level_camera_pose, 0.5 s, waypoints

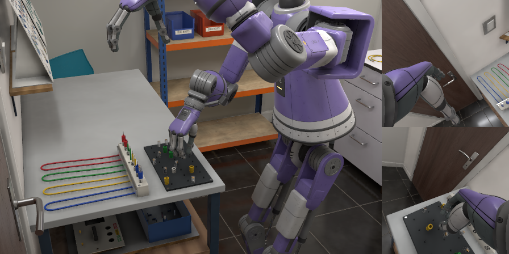R -23 700 1218, 0 100 0, -66 0 -75, 15, tips 15 32 124, 24 62 125, 6 62 125, -10 40 66. L -113 277 968, 0 100 0, 94 0 35, 96, tips 15 12 123, 21 -106 124, 4 -106 125, -13 -107 122. Base. Camera 773, 0 45 89, 100 1 0
R494675554500600500434500425015t500500500i500500500m500500500r500500500 L472569492500600500594500535096t500500500i500500500m500500500r500500500 B500500500

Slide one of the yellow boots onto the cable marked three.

R498677554500600500434500424016r500500499 B501500500
